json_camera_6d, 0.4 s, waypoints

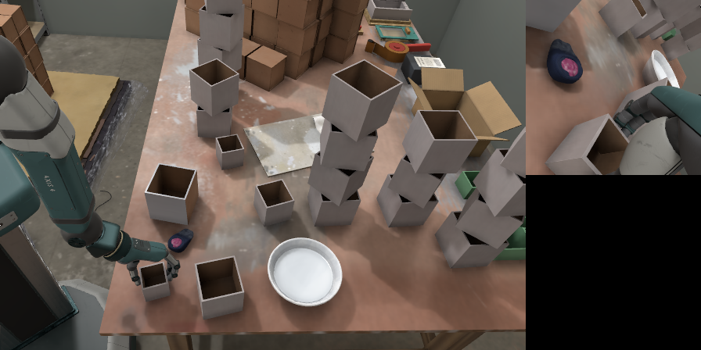R -258 241 930, -3 81 58, 94 -18 30, 55, tips 15 11 125, 21 81 125, 4 81 126. Base. Camera 1709, 8 -67 -74
{"arm": {"position": [-0.258, 0.241, 0.930], "rotation": [-0.345, -0.557, 0.756, 0.938, -0.177, 0.298], "gripper": 0.055, "thumb": [0.015, 0.011, 0.125], "index": [0.021, 0.081, 0.125], "middle": [0.004, 0.081, 0.126]}, "base": [0.000, 0.000, 0.000]}

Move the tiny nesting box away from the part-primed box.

{"arm": {"position": [-0.258, 0.241, 0.930], "rotation": [-0.346, -0.559, 0.753, 0.938, -0.178, 0.299], "gripper": 0.079, "thumb": [0.015, -0.004, 0.124], "index": [0.021, 0.098, 0.124], "middle": [0.004, 0.097, 0.125]}, "base": [0.000, 0.000, 0.000]}
